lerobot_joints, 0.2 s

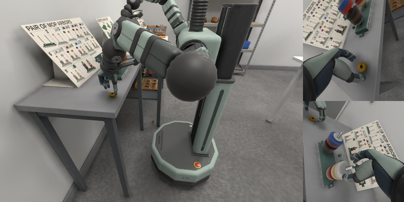R joints 147 32 71 113 56 -20 -34, 443 -53 987, 0 0 -100, 81 58 0, 48, tips 13 10 104, 20 70 105, 5 70 105, -8 34 55. L joints 147 78 56 130 64 -14 -72, 403 262 860, 0 1 -100, -77 64 1, 55, tips 13 -5 104, 19 -73 105, 5 -73 105, -8 -34 55. Torso joints 545. Base. Camera 177 740 1150, 9 -81 -57, -99 -11 0
{"right_j1.pos": 146.7, "right_j2.pos": 32.5, "right_j3.pos": 71.4, "right_j4.pos": 112.7, "right_j5.pos": 55.9, "right_j6.pos": -20.1, "right_j7.pos": -33.9, "right_grip.pos": 59, "right_thumb_x.pos": 12.6, "right_thumb_y.pos": 9.5, "right_thumb_z.pos": 104.4, "right_index_x.pos": 19.5, "right_index_y.pos": 69.7, "right_index_z.pos": 105.1, "right_middle_x.pos": 5.3, "right_middle_y.pos": 69.6, "right_middle_z.pos": 105.2, "right_ring_x.pos": -8.2, "right_ring_y.pos": 34.1, "right_ring_z.pos": 55.2, "left_j1.pos": 147.3, "left_j2.pos": 77.9, "left_j3.pos": 56.1, "left_j4.pos": 129.6, "left_j5.pos": 63.8, "left_j6.pos": -13.7, "left_j7.pos": -71.8, "left_grip.pos": 69, "left_thumb_x.pos": 12.5, "left_thumb_y.pos": -5.1, "left_thumb_z.pos": 104.3, "left_index_x.pos": 19.4, "left_index_y.pos": -72.8, "left_index_z.pos": 105.2, "left_middle_x.pos": 5.4, "left_middle_y.pos": -73.3, "left_middle_z.pos": 105.2, "left_ring_x.pos": -8.5, "left_ring_y.pos": -34.1, "left_ring_z.pos": 55.1, "t1.pos": 544.9, "forward.pos": 0.0, "left.pos": 0.0, "turn_left.pos": 0.0}

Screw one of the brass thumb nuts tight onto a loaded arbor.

{"right_j1.pos": 146.7, "right_j2.pos": 32.5, "right_j3.pos": 71.4, "right_j4.pos": 112.7, "right_j5.pos": 55.9, "right_j6.pos": -20.1, "right_j7.pos": -33.9, "right_grip.pos": 59, "right_thumb_x.pos": 12.6, "right_thumb_y.pos": 9.5, "right_thumb_z.pos": 104.4, "right_index_x.pos": 19.6, "right_index_y.pos": 69.5, "right_index_z.pos": 105.1, "right_middle_x.pos": 5.4, "right_middle_y.pos": 69.6, "right_middle_z.pos": 105.1, "right_ring_x.pos": -8.2, "right_ring_y.pos": 34.1, "right_ring_z.pos": 54.7, "left_j1.pos": 147.1, "left_j2.pos": 78.1, "left_j3.pos": 55.9, "left_j4.pos": 129.6, "left_j5.pos": 63.6, "left_j6.pos": -13.3, "left_j7.pos": -72.1, "left_grip.pos": 69, "left_thumb_x.pos": 12.6, "left_thumb_y.pos": -5.2, "left_thumb_z.pos": 104.3, "left_index_x.pos": 19.4, "left_index_y.pos": -72.5, "left_index_z.pos": 105.2, "left_middle_x.pos": 5.4, "left_middle_y.pos": -73.3, "left_middle_z.pos": 104.8, "left_ring_x.pos": -8.4, "left_ring_y.pos": -34.1, "left_ring_z.pos": 55.2, "t1.pos": 544.9, "forward.pos": 0.0, "left.pos": 0.0, "turn_left.pos": 0.0}
